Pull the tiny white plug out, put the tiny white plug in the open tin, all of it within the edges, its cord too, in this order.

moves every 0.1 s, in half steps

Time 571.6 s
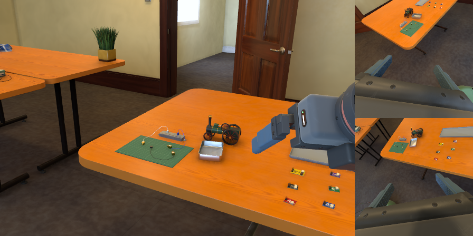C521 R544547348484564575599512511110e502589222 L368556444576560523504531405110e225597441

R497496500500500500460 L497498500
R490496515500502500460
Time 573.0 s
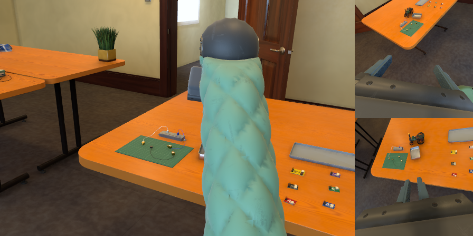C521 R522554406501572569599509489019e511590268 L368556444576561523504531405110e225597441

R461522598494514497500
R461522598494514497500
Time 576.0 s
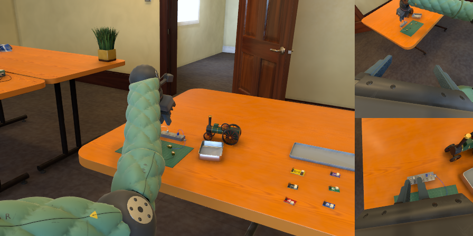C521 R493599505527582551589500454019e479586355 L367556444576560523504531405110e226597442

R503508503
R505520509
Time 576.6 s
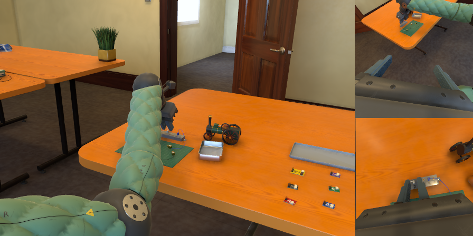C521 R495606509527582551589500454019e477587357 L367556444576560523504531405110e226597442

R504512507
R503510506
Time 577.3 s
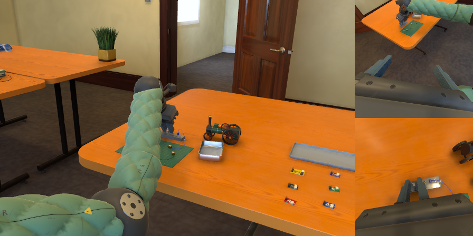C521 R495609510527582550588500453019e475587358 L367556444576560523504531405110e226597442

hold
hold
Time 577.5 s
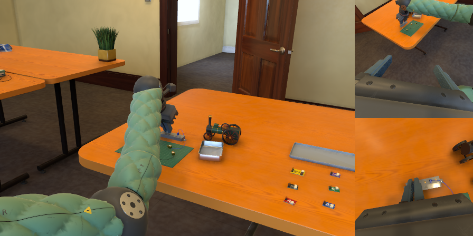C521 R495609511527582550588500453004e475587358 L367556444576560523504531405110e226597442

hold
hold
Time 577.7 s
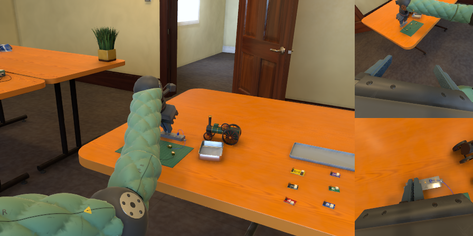C521 R495609511527582550588500453004e475587358 L367556444576560523504531405110e226597442

hold
hold
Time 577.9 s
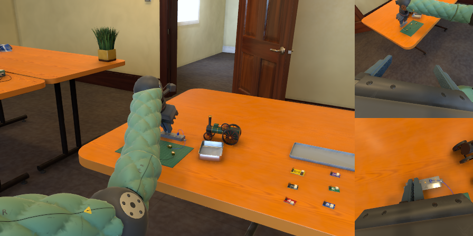C521 R495609511527582550588500453004e475587358 L367556444576560523504531405110e226597442

R503492497
R503488497
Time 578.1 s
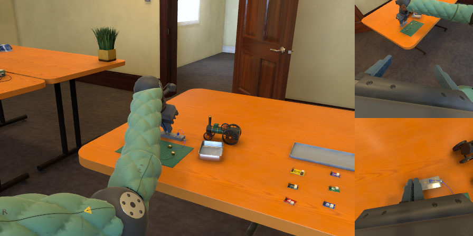C521 R495609511527582550588500453004e475587358 L367556444576560523504531405110e226597442

R502482496
R502478496
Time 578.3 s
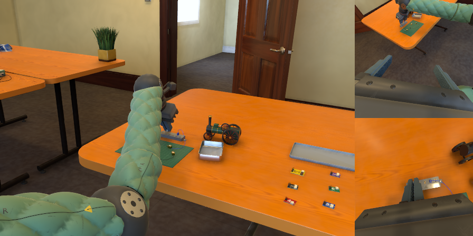C521 R495607511527582550588500453004e475586358 L367556444576560523504531405110e226597442

R502474496
R500474497
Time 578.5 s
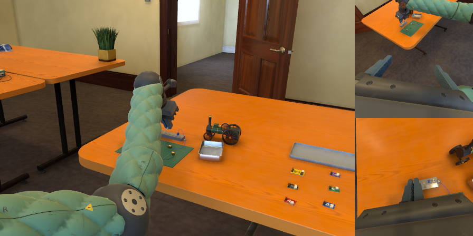C521 R495604510527582550588500453004e476585358 L367556444576560523504531405110e226597442

R499482499
hold
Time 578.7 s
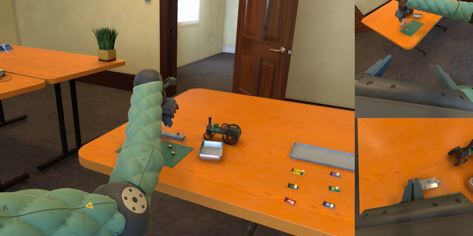C521 R495603510527582550588500453004e476584359 L367556444576560523504531405110e226597442

hold
hold
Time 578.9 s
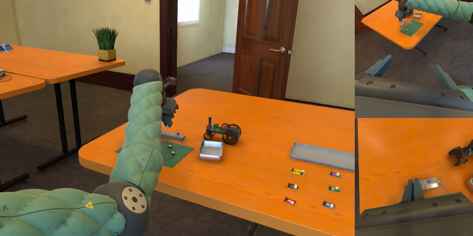C521 R495603510527582550588500453004e476584359 L367556444576560523504531405110e226597442

hold
hold
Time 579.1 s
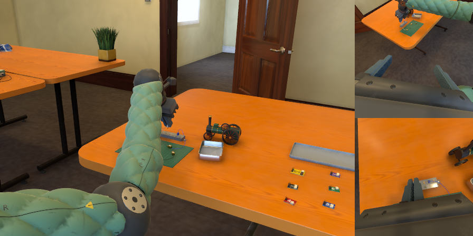C521 R495603510527582550588500453004e476584359 L367556444576560523504531405110e226597442

R499496499
hold
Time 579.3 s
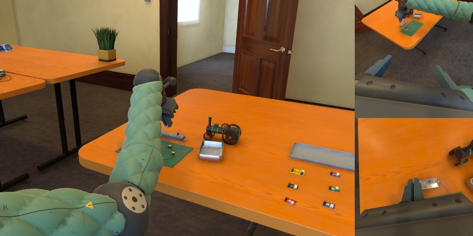C521 R495603511527582550588500453004e476584359 L367556444576560523504531405110e226597442

hold
R500496497
hold
R499492496
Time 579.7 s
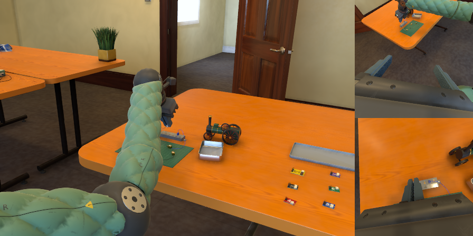C521 R495603511527582550588500453004e476584359 L367556444576560523504531405110e226597442

R493474490503498500500
R486452483
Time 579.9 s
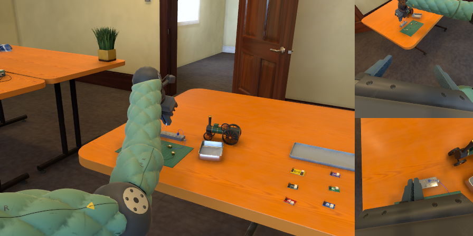C521 R494601510527582551588500453004e477584358 L367556444576560523504531405110e226597442

R477438472504498499500
R464430465504498499500
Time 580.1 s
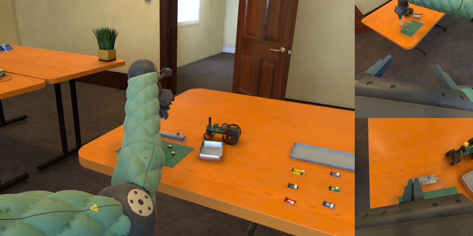C521 R491593506527580553589500454004e479584356 L367556444576560523504531405110e226597442

R460430458506498497500e510506488
R457424455506498497500
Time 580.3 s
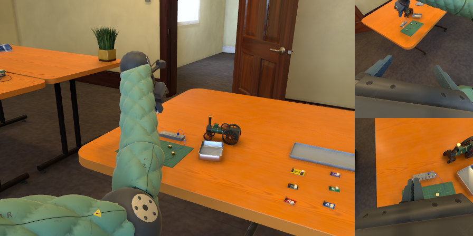C521 R486585502528579555589500455004e481584354 L367556444576560523504531405110e226597442

R472422453506500497500
R496416452506502497500
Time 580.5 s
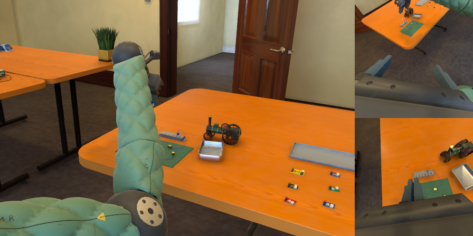C521 R484577497529577557589500454004e484584351 L367556444576560523504531405110e226597442

R528424457504504499500
R559438466501508501500
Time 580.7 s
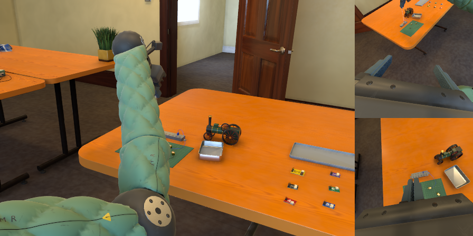C521 R486571493530576557588500453004e487581348 L367556444576560523504531405110e226597442

R580456471500510500500
R593474473500512500500
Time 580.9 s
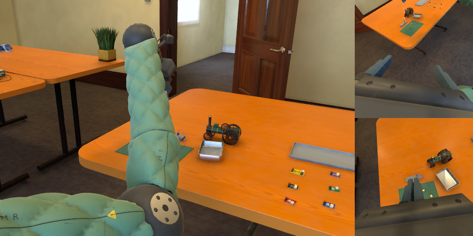C521 R497566490533576556586500449004e490578346 L367556444576560523504531405110e226597442

R594490474500512500500e512494486
R597498474501512499500
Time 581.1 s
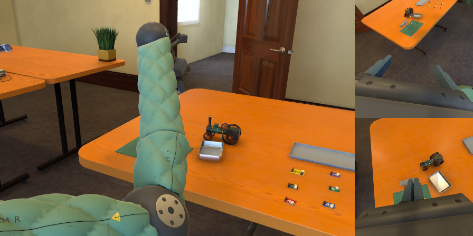C521 R507565487535577554584501445004e492577344 L367556444576560523504531405110e226597442

R593506479501512499500
R587508481500510500500
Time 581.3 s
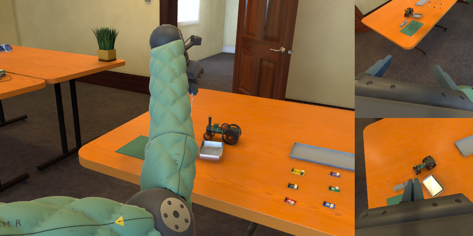C521 R515566486537576553582501443004e494576342 L367556444576560523504531405110e226597442

R574508482500508500500
R564508483500506500500
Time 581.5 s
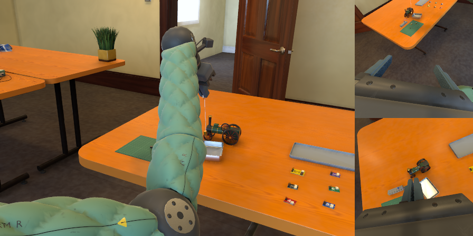C521 R525568484538577552580501440004e496575340 L367556444576560523504531405110e225597442

R547506489501506499500
R536504488
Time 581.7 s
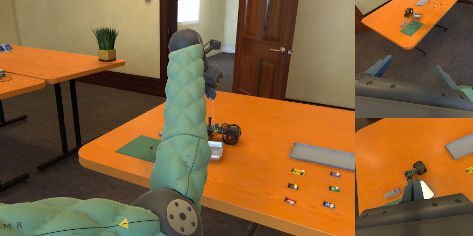C521 R529568483539576551579501438004e496575339 L367556444576560523504531405110e225597442

R519502493
R507498496
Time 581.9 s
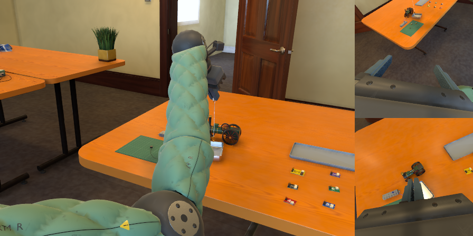C521 R531569483540576551579500438004e497575338 L367556444576560523504531405110e225597442

hold
hold
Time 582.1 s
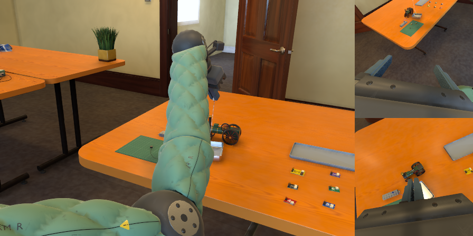C521 R531569483540576551578500438004e497575338 L367556444576560523504531405110e225597442

hold
hold
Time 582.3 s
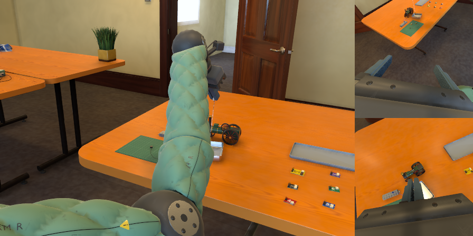C521 R531569483540576551578500438004e497575338 L367556444576560523504531405110e225597442

hold
hold
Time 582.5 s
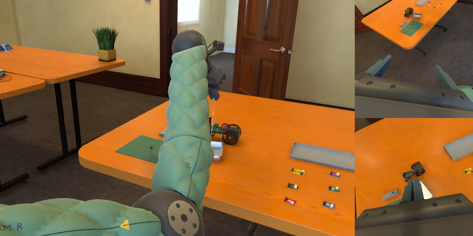C521 R531569483540576551578500438004e497575338 L367556444576560523504531405110e225597442

hold
hold
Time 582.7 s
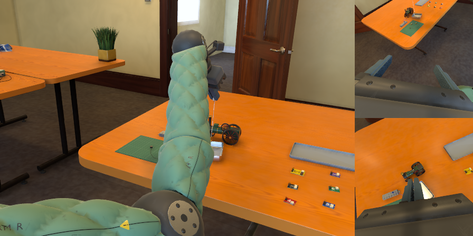C521 R531569483540576551578500438004e497575338 L367556444576560523504531405110e225597442

hold
hold
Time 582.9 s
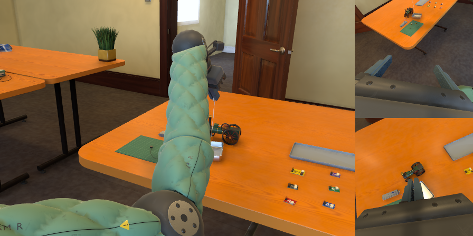C521 R531569483540576551578500438004e497575338 L367556444576560523504531405110e225597442

hold
hold
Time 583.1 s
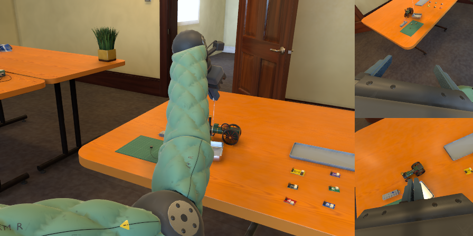C521 R531569483540576551578500438004e497575338 L367556444576560523504531405110e225597442

hold
hold
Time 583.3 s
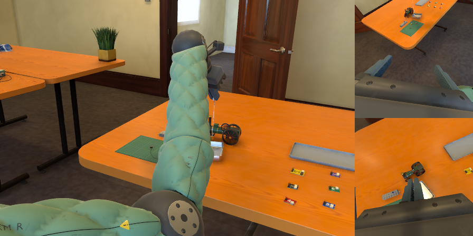C521 R531569483540576551578500438004e497575338 L367556444576560523504531405110e225597442

hold
R500516500
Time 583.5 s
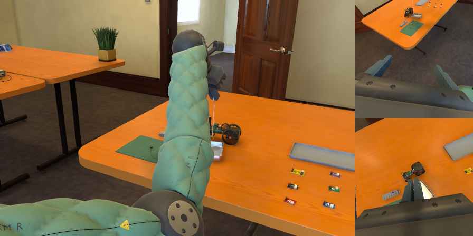C521 R531569483540576551579500438004e497575338 L367556444576560523504531405110e225597442

R500536500
R497546489499500501500
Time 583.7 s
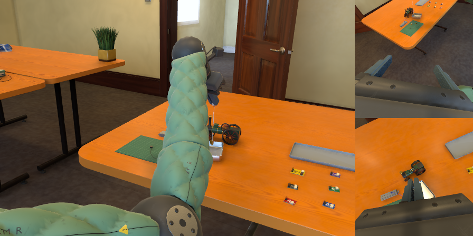C521 R531574483540576551578500438004e496577338 L367556444576560523504531405110e225597442

R495540469
R490528449497502503500
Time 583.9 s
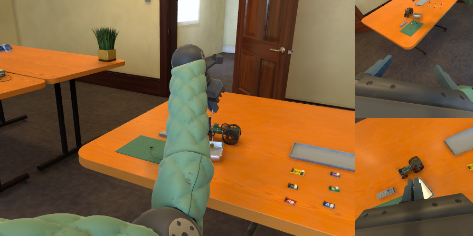C521 R531578480540577550578500438004e497580334 L367556444576560523504531405110e226597442

R486516436494502505500
R486516433494500505500e508526465
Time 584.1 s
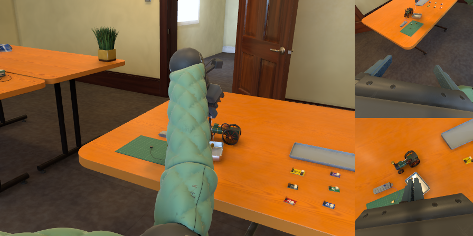C521 R529580473539578549578500437004e499582329 L367556444576560523504531405110e225597442

R489522439494500505500
R490530443
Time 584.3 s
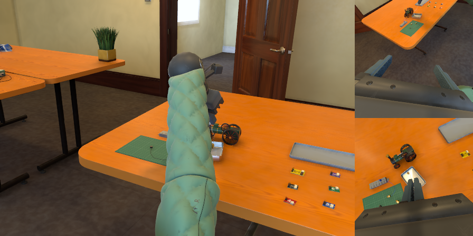C521 R528583467538580547578500437004e500586324 L367556444576560523504531405110e225597441

R490532449496500501500
R491528456
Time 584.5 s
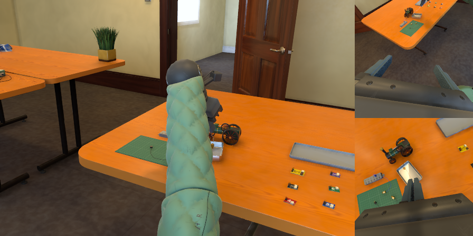C521 R527587460537581546578500437004e502588318 L367556444576560523504531405110e225597441

R494520464499500501500
R495514472
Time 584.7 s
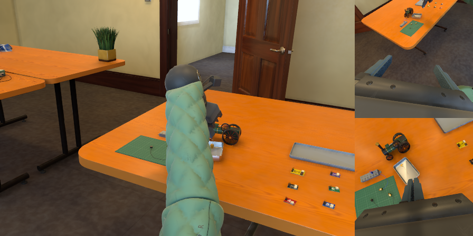C521 R526589458537581546578500437004e502590315 L367556444576560523504531405110e225597441

R496506482
R499500490
